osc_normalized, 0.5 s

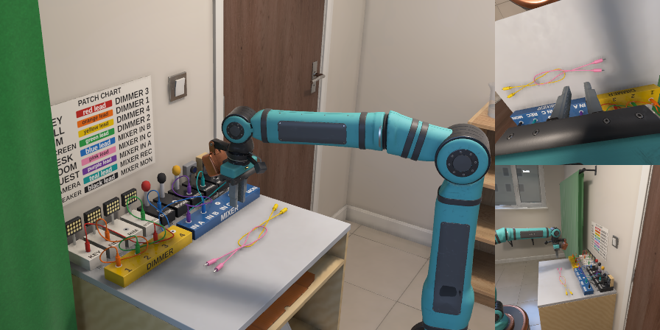R 511 361 188, 3 1 -100, -38 92 0, 26. Camera -710 1126 949, 76 -50 -41, -54 -84 2

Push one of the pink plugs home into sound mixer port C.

[0.005, 0.061, -0.078, -0.025, 0.096, -0.317, 0.53]
